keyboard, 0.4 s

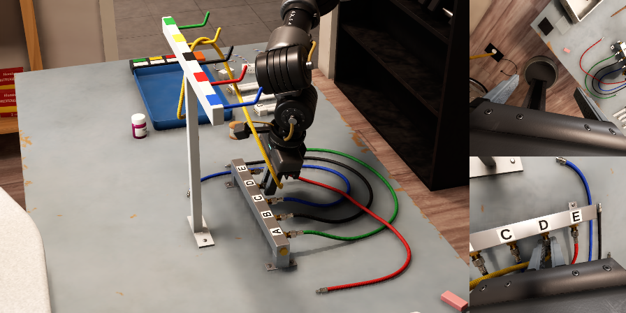R 56 851 1290, -22 95 20, -26 -26 93, 12. L 478 484 969, 0 100 0, -78 0 63, 110. Camera 892, -1 52 85, 100 1 0

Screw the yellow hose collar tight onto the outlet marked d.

R> d1 f2 w1 k7 l2 x3
